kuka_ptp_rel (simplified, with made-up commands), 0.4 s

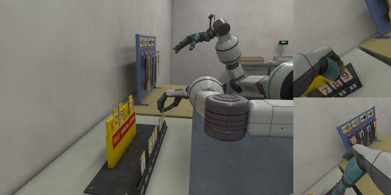R joints 17 75 77 124 73 -95 96, 519 -588 445, 72 37 -58, 43 -90 -5, 119, tips 21 -14 152, 30 130 154, 6 130 155. L joints 126 -7 -91 99 29 -86 89, 652 -406 112, 36 -14 -92, -87 31 -39, 0, tips 25 -65 147, 30 -82 156, 5 -82 155. Torso joints 279. Camera 820 615 482, -5 -96 -27, -100 6 -2

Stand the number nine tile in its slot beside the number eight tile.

L: PTP_REL {A1 -0.75, A2 0.00, A3 -0.57, A4 -0.08, A5 -0.83, A6 0.23, A7 0.29}
